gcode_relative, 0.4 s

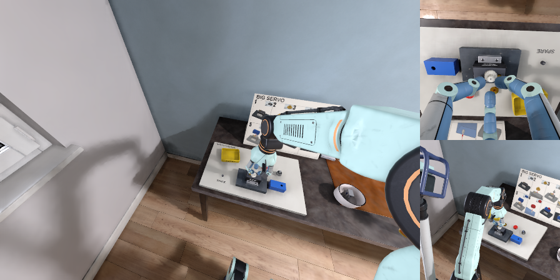R 421 207 128, 0 0 -100, 31 95 0, 17, tips 0 -17 147, 15 8 147, -14 8 146. Base. Camera 51 246 664, 60 30 -74, 45 -89 0

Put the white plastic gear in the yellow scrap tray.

G91 G1 X-1.7 Y1.5 Z-2.8 A-0.2 B-0.2 C0.5 S17.5
